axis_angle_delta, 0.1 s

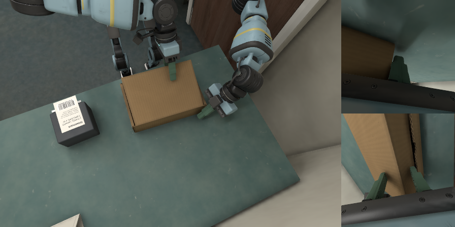R 540 45 119, 44 1 -90, -90 0 -44, 53. L 698 120 30, 13 -63 -77, 98 20 0, 0. Base. Camera 883 -95 738, -30 14 -94, 31 95 5

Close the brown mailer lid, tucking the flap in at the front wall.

right position: -0.2 0.0 -1.1; rotation: 0.00 1.00 -0.01 7.3; gripper: 5.3
left position: 0.0 0.0 -0.1; rotation: 0.42 0.73 0.53 0.2; gripper: 0.0
base: 0.0 0.0 0.0
